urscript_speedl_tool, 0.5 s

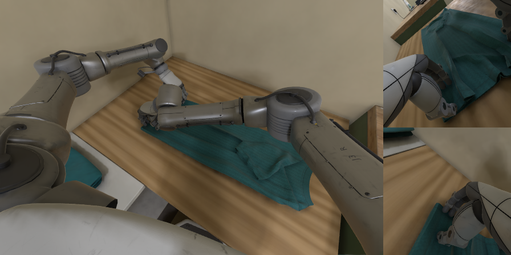R -176 569 442, -2 100 1, -85 -3 52, 42, tips 14 21 134, 25 79 135, 7 80 135, -11 81 132. L -84 570 595, 2 100 -1, -85 2 52, 41, tips 14 -22 134, 25 -80 135, 7 -80 135, -11 -80 131. Base. Head 20 53. Camera 589, 0 80 60, 100 0 0

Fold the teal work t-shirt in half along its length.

speedl(in_tool([0.000, 0.000, 0.000, 0.00, 0.00, 0.00]), a=5) # right
rq_move(151) # right
set_thumb([0.000, 0.002, -0.001]) # right
set_index([0.000, 0.000, 0.000]) # right
set_middle([0.000, 0.000, 0.000]) # right
set_ring([0.000, 0.000, 0.000]) # right
speedl(in_tool([-0.024, -0.002, 0.000, 0.00, 0.00, 0.00]), a=5) # left
rq_move(151) # left
set_thumb([0.000, 0.000, 0.000]) # left
set_index([0.000, 0.000, 0.000]) # left
set_middle([0.000, 0.000, 0.000]) # left
set_ring([0.000, 0.000, 0.000]) # left
set_base([0.000, 0.000, 0.000])
set_head([0.00, 0.00])
